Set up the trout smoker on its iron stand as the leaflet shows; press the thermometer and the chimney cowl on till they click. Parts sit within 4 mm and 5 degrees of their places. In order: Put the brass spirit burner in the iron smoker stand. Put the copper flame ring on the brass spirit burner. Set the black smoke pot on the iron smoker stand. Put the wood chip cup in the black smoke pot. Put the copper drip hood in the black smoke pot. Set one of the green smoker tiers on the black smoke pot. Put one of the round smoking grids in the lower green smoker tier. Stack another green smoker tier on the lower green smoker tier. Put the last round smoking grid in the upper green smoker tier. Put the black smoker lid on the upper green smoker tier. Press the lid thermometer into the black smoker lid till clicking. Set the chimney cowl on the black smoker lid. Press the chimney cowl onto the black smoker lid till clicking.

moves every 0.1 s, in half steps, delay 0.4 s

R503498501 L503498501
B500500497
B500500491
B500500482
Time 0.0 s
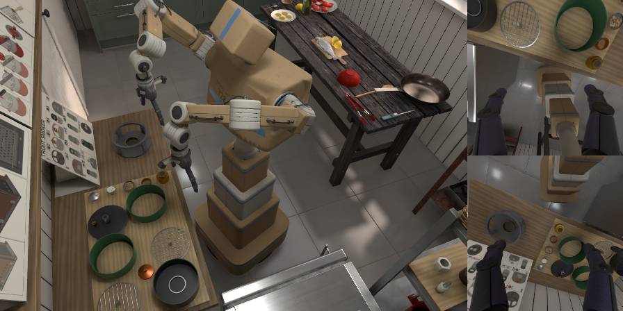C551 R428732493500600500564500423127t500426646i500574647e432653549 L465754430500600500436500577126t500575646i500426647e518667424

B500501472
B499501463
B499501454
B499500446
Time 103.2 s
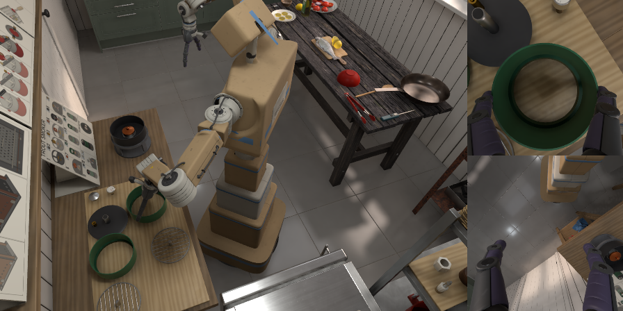C551 R459731593500600500462500407127t500426646i500574647e506659619 L419801432466594505516500599126t500588638i500411638e469709387

L504494502
L503476505
L498454511500502500500
L487446528500504500500
L475448548500506500500
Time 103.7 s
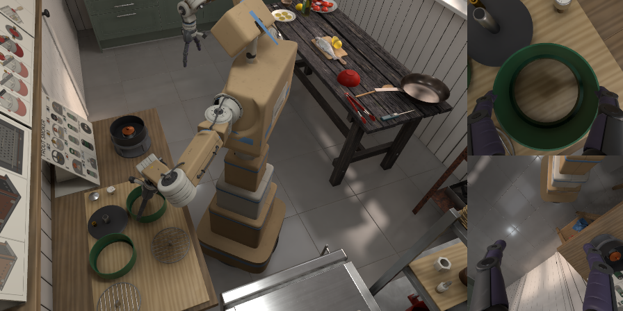C551 R459731593500600500462500407127t500426646i500574647e506659619 L419801432466594505516501599126t500587638i500415639e469709387

L462448569500508500500
L457448580500510500500e411472555
L456448585498510501500e413466564
L459448583498510501500e425462565
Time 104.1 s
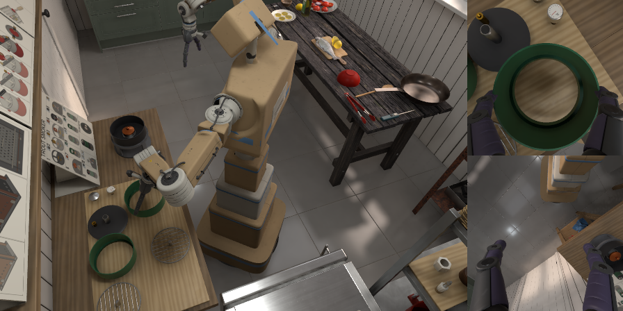C551 R459731593500600500462500407127t500426646i500574647e506659620 L417793435466594506518500598126t500587638i500415639e468708388

L464448587500512500500e432464570
L464448587500510500500e440466572
L464448587500510500500e446466577
L465448588500512500500e454462579
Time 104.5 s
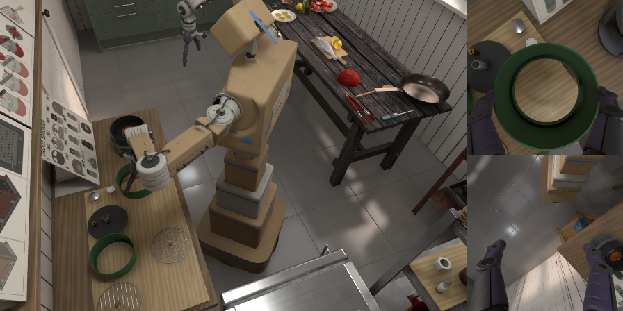C551 R459731593500600500462500407127t500426646i500574647e506659620 L407783452467594508525501597126t500587638i500415639e451703398

L469456591501512502500
L470464595501512502500
L472478598501510502500
L473490600501512502500
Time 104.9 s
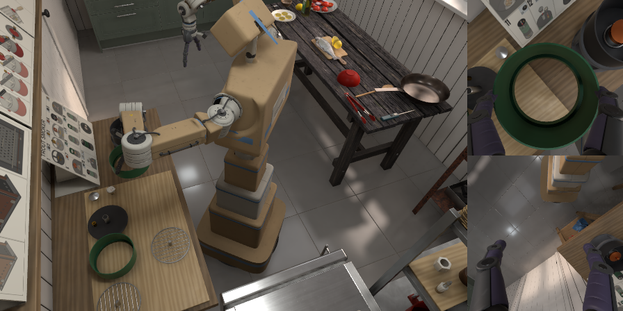C551 R459731593500600500462500407127t500426646i500574647e506659620 L399773470468594510532501595126t500587638i500415639e438695413

L474496602499512503500
L475498603501512502500
L480500603501512502500
L484502598501510502500
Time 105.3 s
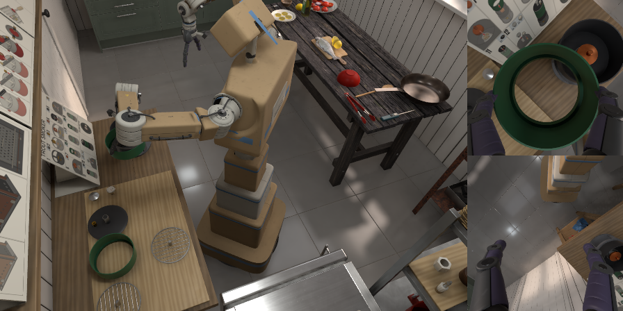C551 R459731593500600500462500407127t500426646i500574647e506659619 L391768491469594513540500592126t500587638i500415639e430690430

L488500583501508502500
L491500559499508503500
L497498528
hold
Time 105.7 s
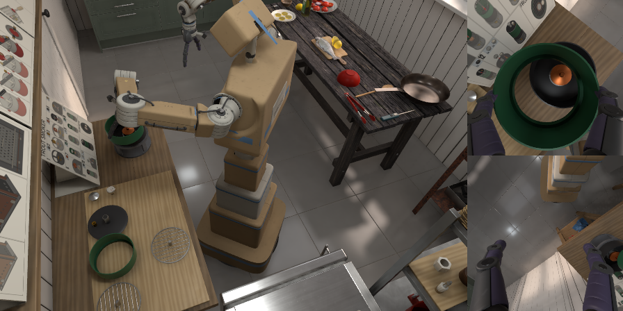C551 R459731593500600500462500407127t500426646i500574647e506659619 L385768513470594516548500588126t500587638i500415639e426690450

hold
hold
hold
hold
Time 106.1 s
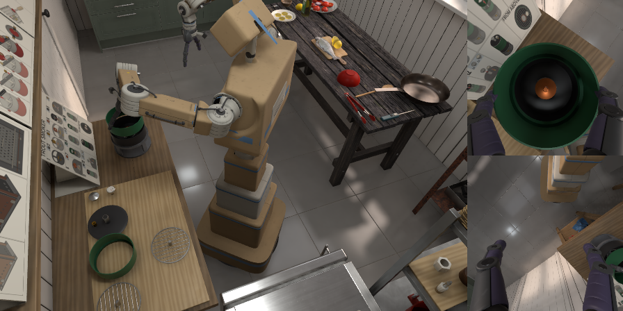C551 R459731593500600500462500407127t500426646i500574647e506659619 L383769524470594517552501586126t500587638i500415639e426691464

L503496498
L504496495
hold
L503496498
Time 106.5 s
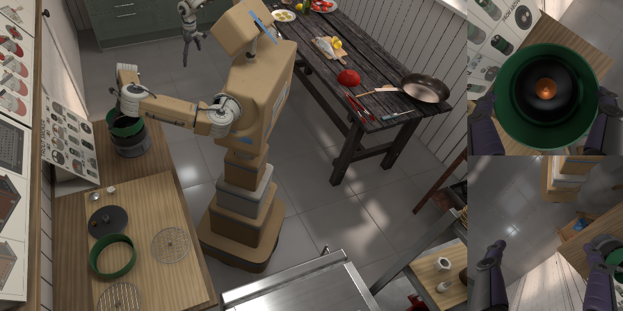C551 R459731593500600500462500407127t500426646i500574647e506659620 L383769523470594517552501586126t500587638i500415639e426691464

hold
hold
L504506499
L504516499
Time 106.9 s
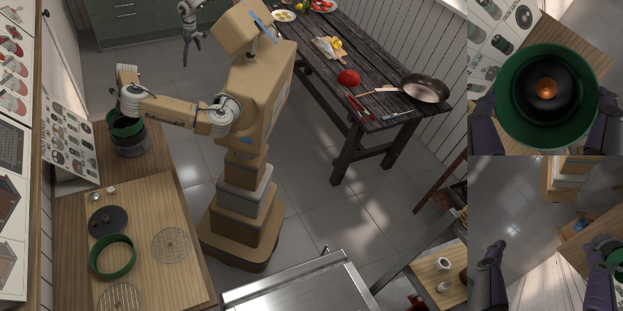C551 R459731593500600500462500407127t500426646i500574647e506659620 L383769523470594517552501586126t500587638i500415639e426691463

L504520499
L504516499
L504506499
hold
L503498498
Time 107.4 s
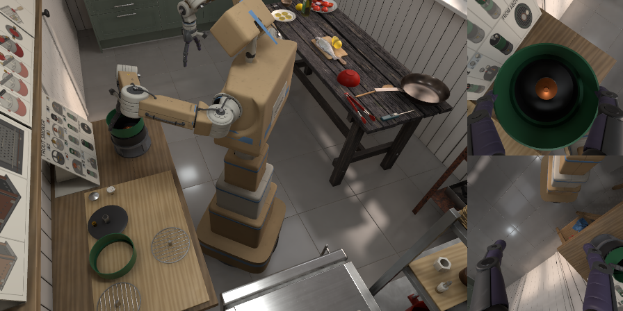C551 R459731593500600500462500407127t500426646i500574647e506659620 L383771523470594517552501586126t500587638i500415639e426692463

hold
Lt500475509i500541511
Lt500492504i500513506
Lt500501499i500499499
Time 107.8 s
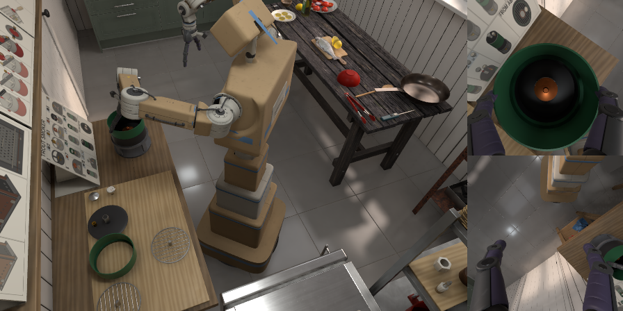C551 R459731593500600500462500407127t500426646i500574647e506659620 L384774523470594518552501586126t500587638i500415639e426694463

Lt500503498i500497498
L502490499t500504497i500496497
L503472498t500511490i500486491
L504460499t500510491i500488492
L504468499t500506495i500492495
Lt500501500
Lt500499501
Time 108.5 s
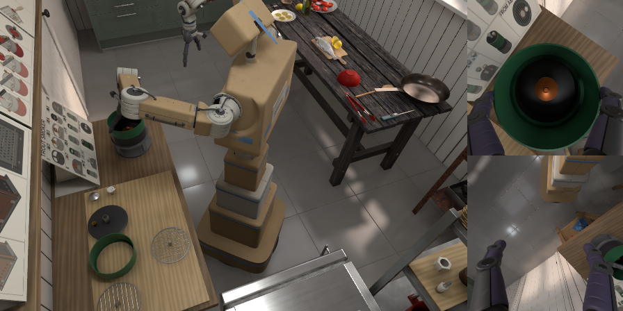C551 R459731593500600500462500407127t500426646i500574647e506659620 L383773523470594517552501586126t500591635i500412637e426693463

hold
L502496496t500494505i500507504
L500490476500496500500t500488510i500513508
L499482448501490502500t500488510i500513509
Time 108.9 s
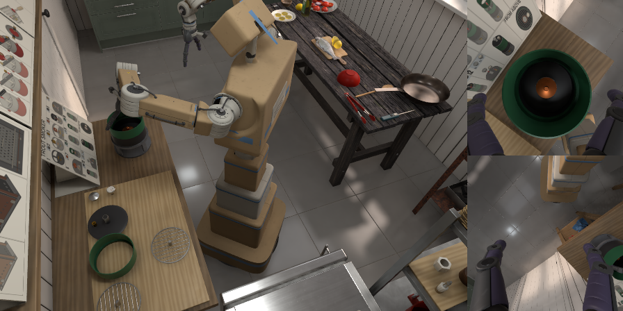C551 R459731593500600500462500407127t500426646i500574647e506659620 L384768523470594517552501586126t500600628i500401631e426690463

L499482419501486502500t500488509i500511508
L498488397500482500500t500488508i500513508
L500492392500480500500t500488507i500514507
L503492390500480500500t500489504i500514505e512496417
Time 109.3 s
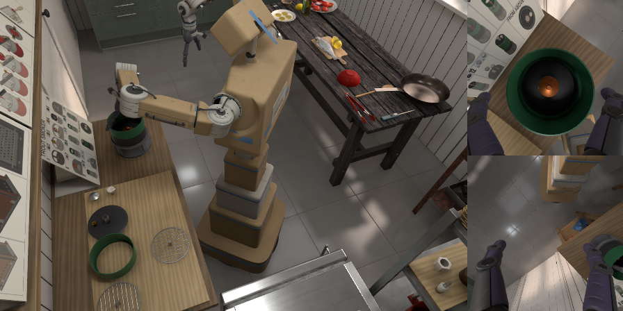C551 R459731593500600500462500407127t500426646i500574647e506659619 L383767520469594517550501587126t500591635i500409636e426690461

L508492391500480500500t500492502i500511503e519492417
L514496392499480498500t500495501i500513501e525486423
L518508394499480498500t500497500i500513500
L521520399500480500500t500495500i500512500
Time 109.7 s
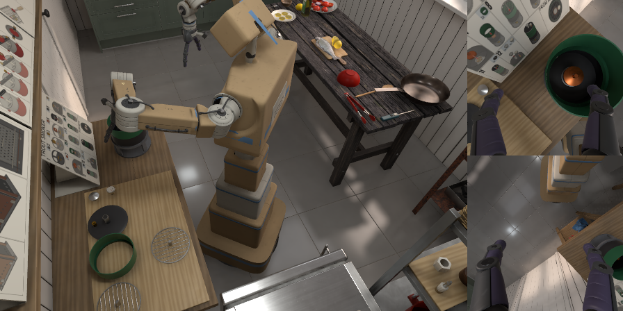C551 R459731593500600500462500407127t500426646i500574647e506659620 L383765499466593513538501592126t500577645i500424645e427689444

L526528398500480500500t500490500i500512500
L530530401500480500500t500490500i500512500
L535530402497478499500t500491500i500512500
L541530403497478499500t500492500i500512500
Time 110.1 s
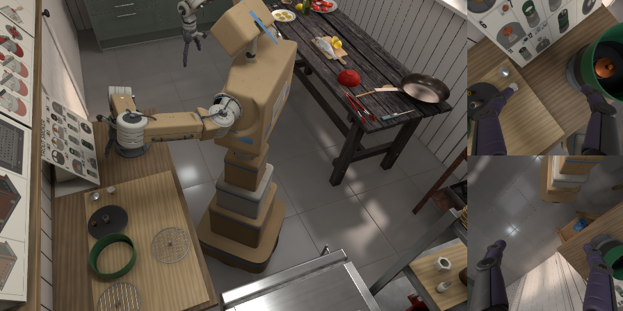C551 R459731593500600500462500407127t500426646i500574647e506659620 L385766475465593508524501597112t500569646i500440647e432687426

L544528408500480500500t500492500i500512500
L548528410500480500500t500492500i500512500
L552530409500478500500t500491500i500512500
L556530412498480501500t500491500i500512500
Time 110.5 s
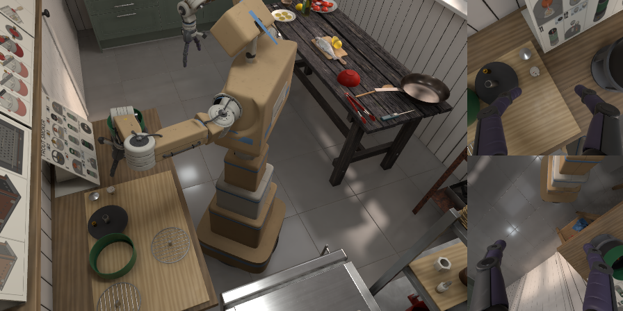C551 R459731592500600500462500407127t500426646i500574647e506659620 L392773454464593502509501600087t500557646i500454647e441694409

L561530415498480501500t500491500i500505500
L565528420500480500500t500491500i500505500
L568530423500480500500t500489500
L571530426500480500500t500488500e591518470
